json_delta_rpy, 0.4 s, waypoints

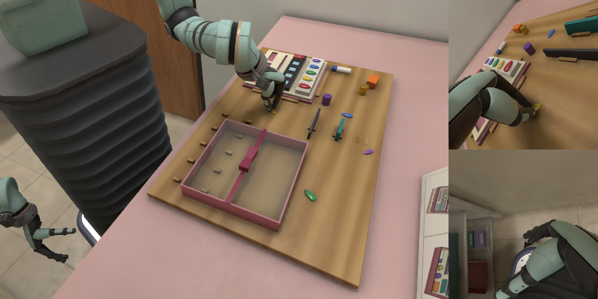R 135 -236 551, 67 57 -47, -5 -60 -80, 81, tips 13 -10 103, 18 89 104, 3 90 105. L 381 279 829, 9 -3 -100, -14 -99 2, 0, tips 14 -33 104, 14 -45 105, 5 -37 60. Base. Camera 661 -176 1255, -47 48 -74, 74 68 -2

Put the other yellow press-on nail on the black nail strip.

{"right": {"position": {"x": 0.2, "y": 0.3, "z": 0.2}, "rotation": {"roll": 0.0, "pitch": 0.1, "yaw": 0.0}, "thumb": {"thumb_x": -0.1, "thumb_y": 0.1, "thumb_z": 0.0}, "index": {"index_x": 0.1, "index_y": -0.1, "index_z": 0.0}, "middle": {"middle_x": 0.0, "middle_y": -0.1, "middle_z": 0.0}}, "left": {"position": {"x": -5.0, "y": 2.4, "z": 15.7}, "rotation": {"roll": 0.5, "pitch": 0.2, "yaw": 0.5}, "grip": 0.01, "thumb": {"thumb_x": -1.1, "thumb_y": 1.0, "thumb_z": 0.0}, "index": {"index_x": 0.0, "index_y": -1.0, "index_z": 0.0}, "middle": {"middle_x": 0.0, "middle_y": -0.3, "middle_z": -0.5}}}
